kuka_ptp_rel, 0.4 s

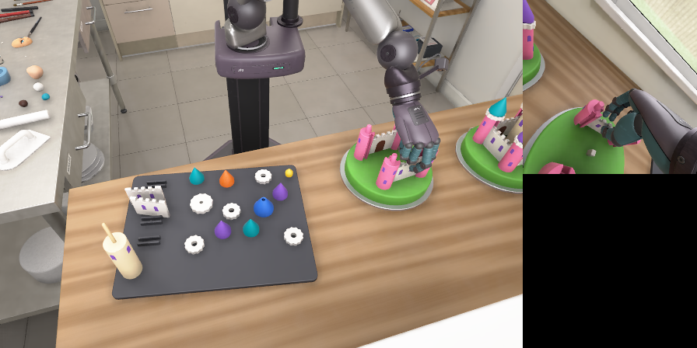R joints -36 39 -8 80 -13 23 26, 627 325 97, 5 2 -100, 96 28 6, 15, tips 15 32 124, 24 62 126, 6 62 126, -10 40 65, -22 40 58. Torso joints 658. Camera 1131 -51 678, -65 5 -76, 9 100 -1

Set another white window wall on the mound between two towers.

PTP_REL {A1 4.05, A2 -6.62, A3 0.42, A4 0.45, A5 1.80, A6 6.47, A7 -2.70}
GRIP(15.1)
SET_little({little_x 0.0, little_y -0.2, little_z 1.1})
